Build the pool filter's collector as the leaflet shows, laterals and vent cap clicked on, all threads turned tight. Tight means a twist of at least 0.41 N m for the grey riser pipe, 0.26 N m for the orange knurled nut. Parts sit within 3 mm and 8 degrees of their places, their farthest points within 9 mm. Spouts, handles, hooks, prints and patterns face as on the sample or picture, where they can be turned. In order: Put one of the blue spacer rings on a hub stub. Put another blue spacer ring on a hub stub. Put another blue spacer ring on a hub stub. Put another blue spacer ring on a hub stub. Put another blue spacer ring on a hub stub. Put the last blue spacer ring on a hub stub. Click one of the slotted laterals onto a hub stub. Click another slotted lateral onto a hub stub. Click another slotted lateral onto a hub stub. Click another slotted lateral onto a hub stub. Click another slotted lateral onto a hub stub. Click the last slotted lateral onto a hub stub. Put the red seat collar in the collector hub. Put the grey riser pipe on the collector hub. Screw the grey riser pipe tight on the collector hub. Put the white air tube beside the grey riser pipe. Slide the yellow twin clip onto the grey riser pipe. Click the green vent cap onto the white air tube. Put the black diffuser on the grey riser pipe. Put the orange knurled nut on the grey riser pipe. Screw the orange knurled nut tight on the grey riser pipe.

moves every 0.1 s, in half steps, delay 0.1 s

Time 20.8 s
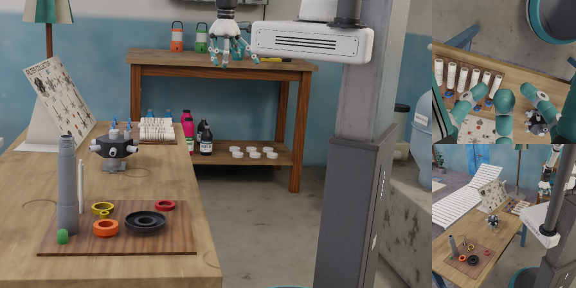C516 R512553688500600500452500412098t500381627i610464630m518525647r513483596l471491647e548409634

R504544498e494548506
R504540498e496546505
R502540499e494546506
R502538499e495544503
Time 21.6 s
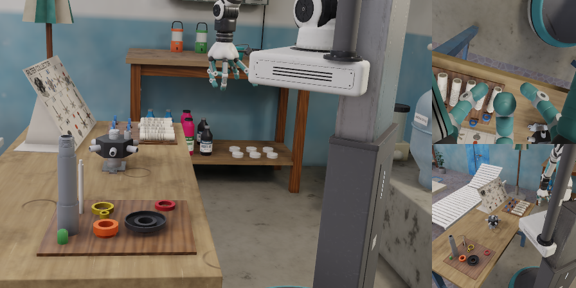C516 R512572688500600500452500412098t500381627i610464630m518525647r513483593l471491647e548428635

R502540499e496546505
R502540499e496546505
R502540499e495546503
R504542498e496546505
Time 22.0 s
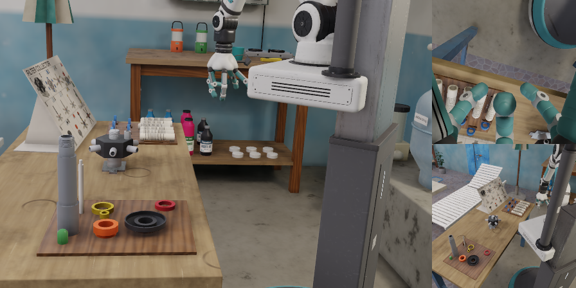C516 R512581688500600500452500412098t500381627i610464630m518525647r513483593l471491647e548437635

R502540499e496546505
R502536499e496544502
R502526499e501538497
R502514499e499524498
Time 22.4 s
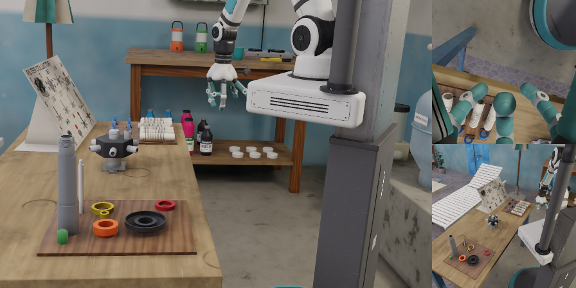C516 R512590688500600500452500412098t500381627i610464630m518525647r513483593l471491647e548446634

hold
hold
hold
hold
hold
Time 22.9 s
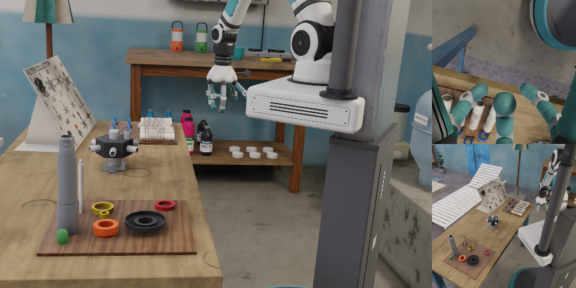C516 R512590688500600500452500412098t500381627i610464630m518525647r513483593l471491647e549448634

B502498500
B508491500
B516480500
B525469500
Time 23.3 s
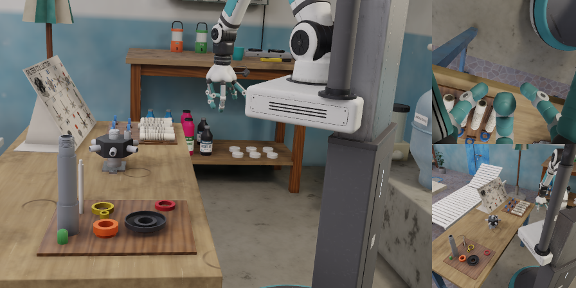C516 R511590692500600500452500412098t500381627i610464630m518525647r513483593l471491647e547449639

B531461499
B536455499
B538453500
B538454500
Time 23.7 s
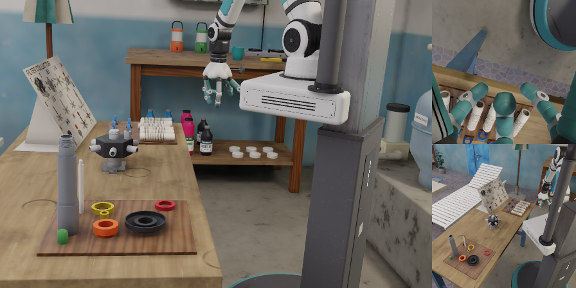C516 R508591713500600500452500412098t500381627i610464630m518525647r513483593l471491647e544449656

B534457500
B529463500
B523472500
B515482500
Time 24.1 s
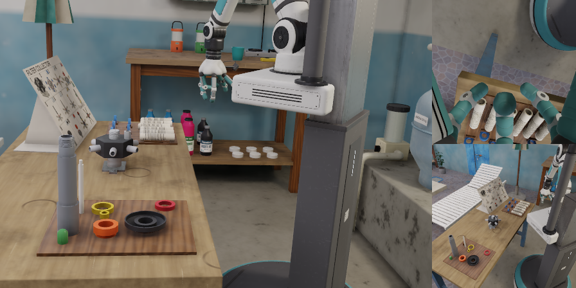C516 R504591736500600500452500412098t500381627i610464630m518525647r513483593l471491647e540449680

B506492500
hold
hold
hold
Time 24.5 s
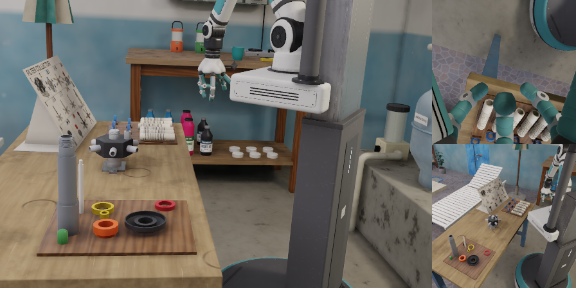C516 R503590739500600500452500412098t500381627i610464630m518525647r513483593l471491647e539449686

hold
R501500502
hold
hold
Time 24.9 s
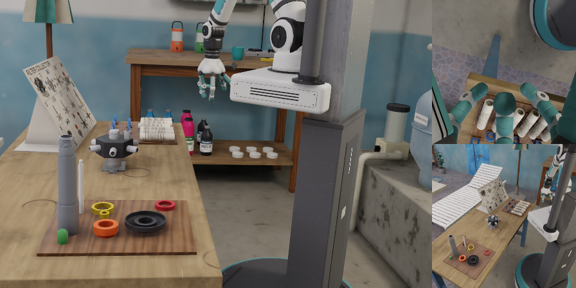C516 R503591740500600500452500412098t500381627i610464630m518525647r513483593l471491647e539449686

hold
R488502486500502500500
R473506471500504500500
R456510453500506500500
R442512438500508500500
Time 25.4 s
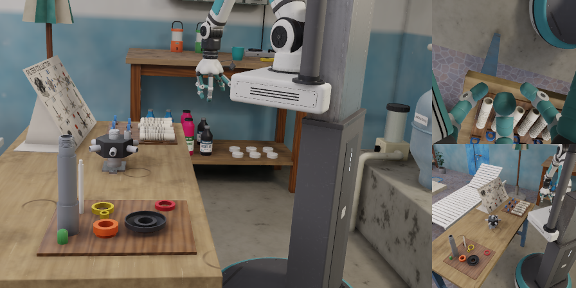C516 R500591737500600500451500413098t500381627i610464630m518525647r513483593l471491647e537449685

R430514426500510500500
R428516421501510502500
R425516420499512503500
R425516420498512501500
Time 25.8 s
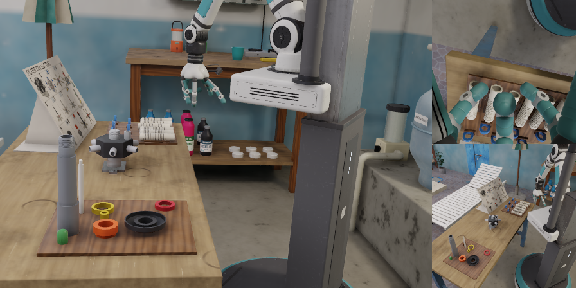C516 R486595722501600500445501416098t500381627i610464630m518525647r513483593l471491647e529450680

R423516421498510501500
R425516420499510503500
R425516420501512502500
R423516421500512500500
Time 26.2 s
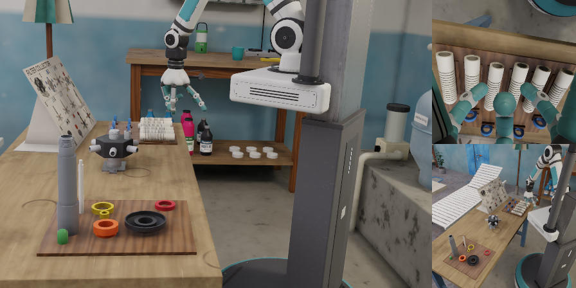C516 R469599705500600500438500421098t500381627i610464630m518525647r513483593l471491647e519453674

R423518421498510501500
R426516422499510503500
R430514424499510503500
R432514430498510501500
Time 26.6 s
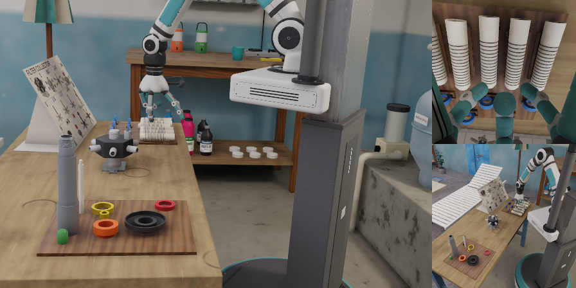C516 R452603687501600501432501427098t500381627i610464630m518525647r513483593l471491647e509458666

R443514440498508501500
R455510451499506503500
R469504467499506503500
R481502478
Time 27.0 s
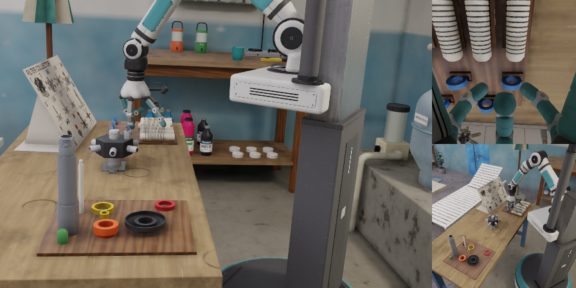C516 R438606674500600501427501432098t500381627i610464630m518525647r513483593l471491647e501464660

R491500491
hold
R503498501
hold
